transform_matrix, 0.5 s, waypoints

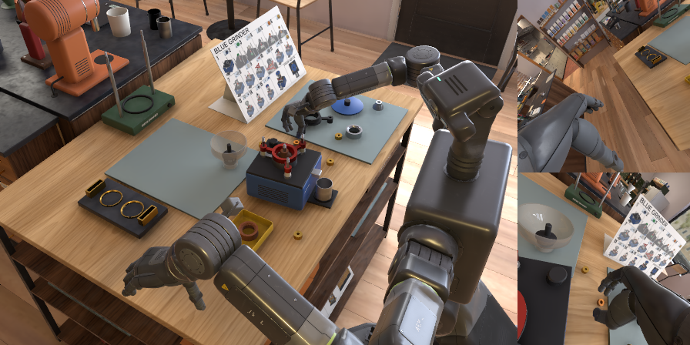R 524 -363 111, 0 0 -100, 89 -45 0, 30, tips 15 24 125, 24 69 125, 6 69 125, -10 40 63, -21 39 58. L 398 486 409, 0 0 -100, -100 0 0, 96, tips 15 12 123, 21 -106 124, 4 -106 125, -13 -107 122, -28 -104 102. Base. Camera 27 858 1142, 34 -65 -68, -90 -44 -2
right matrix: 0.448 0.894 0.002 0.524 0.894 -0.448 -0.005 -0.363 -0.003 0.004 -1.000 0.111; gripper: 0.030; thumb: 0.015 0.024 0.125; index: 0.024 0.069 0.125; middle: 0.006 0.069 0.125; ring: -0.010 0.040 0.063; little: -0.021 0.039 0.058
left matrix: -0.001 -1.000 0.002 0.398 -1.000 0.001 0.002 0.486 -0.002 -0.002 -1.000 0.409; gripper: 0.096; thumb: 0.015 0.012 0.123; index: 0.021 -0.106 0.124; middle: 0.004 -0.106 0.125; ring: -0.013 -0.107 0.122; little: -0.028 -0.104 0.102
base: 0.000 0.000 0.000

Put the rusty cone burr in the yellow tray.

right matrix: 0.281 0.960 -0.005 0.500 0.960 -0.281 0.002 -0.259 0.001 -0.005 -1.000 0.193; middle: 0.007 0.069 0.126; ring: -0.010 0.040 0.066; little: -0.021 0.039 0.059
left matrix: -0.001 -1.000 0.002 0.398 -1.000 0.001 0.001 0.487 -0.001 -0.002 -1.000 0.409
